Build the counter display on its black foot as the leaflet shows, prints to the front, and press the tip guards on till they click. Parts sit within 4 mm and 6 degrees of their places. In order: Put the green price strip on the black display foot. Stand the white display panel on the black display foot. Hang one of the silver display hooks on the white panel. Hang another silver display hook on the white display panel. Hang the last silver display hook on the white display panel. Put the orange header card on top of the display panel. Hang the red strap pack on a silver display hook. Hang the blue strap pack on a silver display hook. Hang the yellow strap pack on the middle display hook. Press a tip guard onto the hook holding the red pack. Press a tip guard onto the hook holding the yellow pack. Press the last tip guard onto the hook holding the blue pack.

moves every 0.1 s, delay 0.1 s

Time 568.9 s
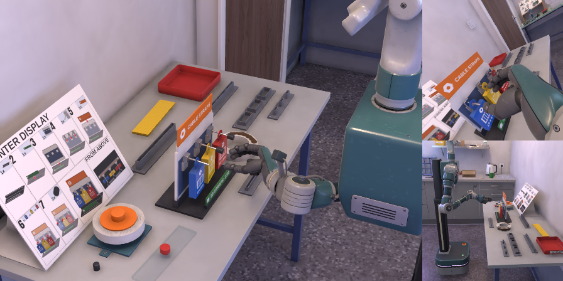C534 R512741580410527534531484594030t515525625i524569626m506569626r490540566l478539560e621750573

R484489460509488488500e483506493
R481493465509488488500e482505496
R478498472508488488500e480504499
R475503478508488488500
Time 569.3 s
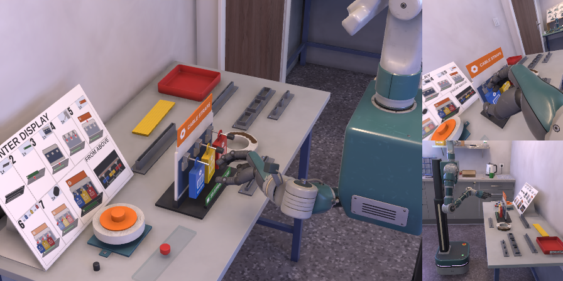C534 R505737564411539523510468594030t515525625i524569626m506569626r490540566l478539560e613753569

R473505482508487488500
R472506483509487488500
R472506483509488488500
R472506482508488488500e472499506
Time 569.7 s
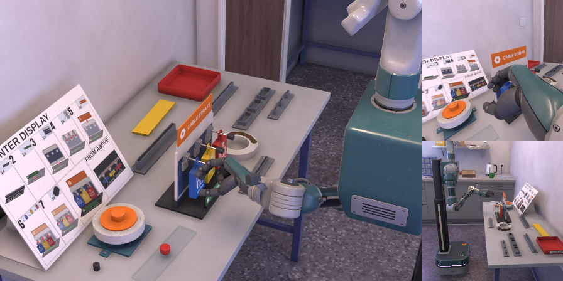C534 R493740556416553513487457589030t515525625i524569626m506569626r490540566l478539560e603754570

R472506482508488488500
R472505483508488488500
R472505483508488488500
R472506482508488488500
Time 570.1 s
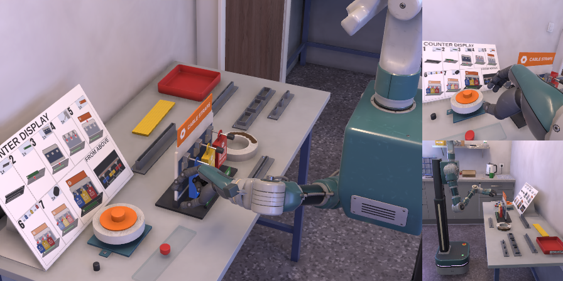C534 R481743549425566507464451579030t515525625i524569626m506569626r490540566l478539560e591754571

R472506482509487488500e467493506
R472505482509487488500e466491506
R472505483508488488500e467490503
R472506482508488488500e467489501
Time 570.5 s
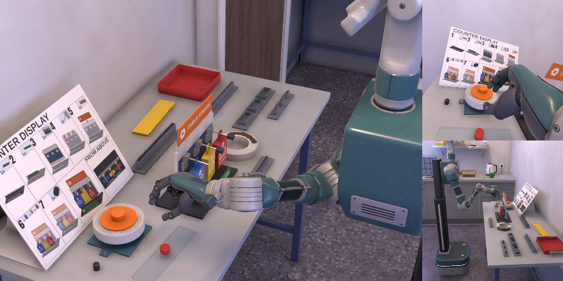C534 R469747541437578503441450564030t515525625i524569626m506569626r490540566l479539560e577751573

R472506482509487488500
R472505483509487488500
R472505483508488488500
R472506482508488489500
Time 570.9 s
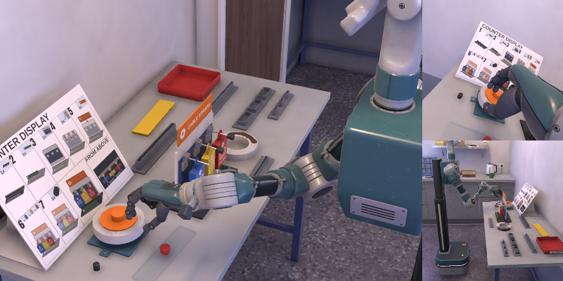C534 R457750534452587504423455545030t515525625i524569626m506569626r490540566l479539560e563746572

R472506481508488489500
R473506482508488488500
R474507486508488488500e468478495
R476510491508487489500
